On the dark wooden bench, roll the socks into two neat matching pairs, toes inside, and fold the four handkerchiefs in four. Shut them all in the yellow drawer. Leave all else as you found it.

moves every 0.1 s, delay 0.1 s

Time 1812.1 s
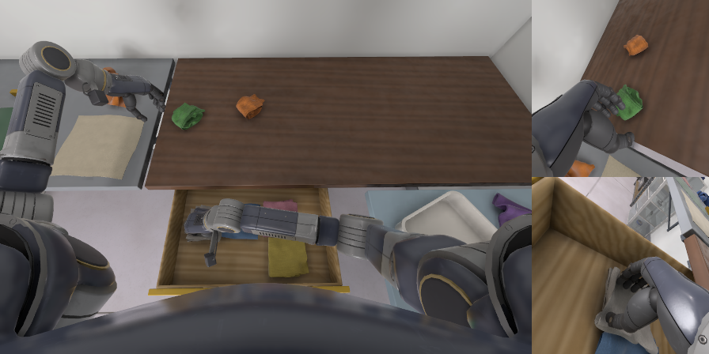C564 R454676289500600499402501520050t515514624i521579625m504580625r487580622l472582609e556622274 L420620367501600500427501431040t515481625i521426625m504425625r487425621l472423609e393590278 E500563

R501504497
R501504497
Re500499503
Rt501500500
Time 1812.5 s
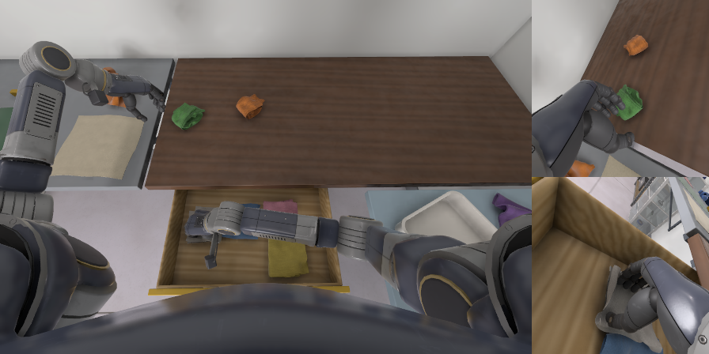C564 R454677288501600499402501520050t515514624i521579625m504580625r487580622l472582609e556622274 L420620367501600500427501431040t515481625i521426625m504425625r487425621l472423609e393590278 E500563

hold
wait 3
R500500499
R500502499
R501503500
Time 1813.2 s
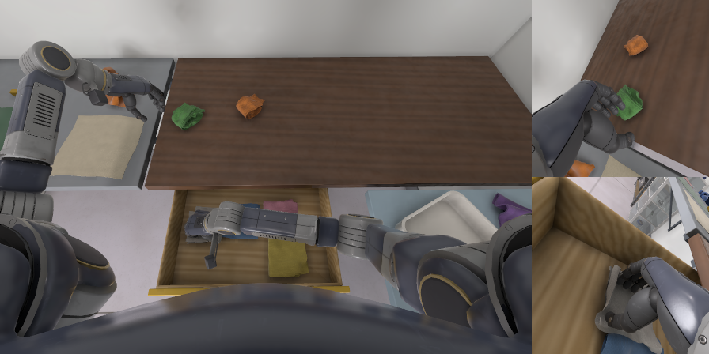C564 R454677288501600499402501520050t515514624i521579625m504580625r487580622l472582609e556622274 L420620367501600500427501431040t515481625i521426625m504425625r487425621l472423609e393590278 E500563

Rt499500500
R501502499
R501503499i500501500
hold
R502504499
Rm500501501
hold
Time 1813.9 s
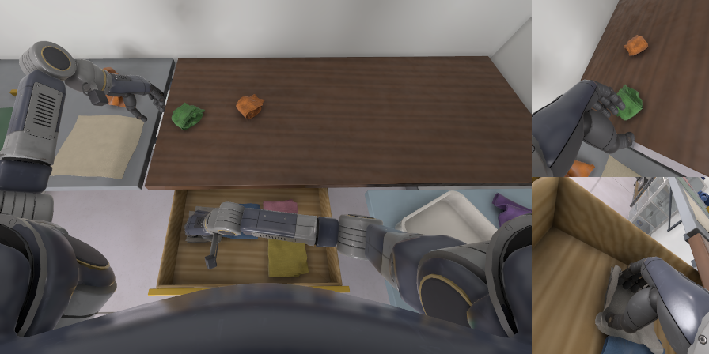C563 R453678289500600499402500520050t515514624i521578626m504579625r487580622l472582609e556622274 L420620368501600500427501431040t515481625i521426625m504425625r487425621l472423609e393590278 E500563

Ri500502501
hold
hold
Rt500501501i500503500
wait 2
R502501500t499501500
R502497500i501502500m500502501
R501493499
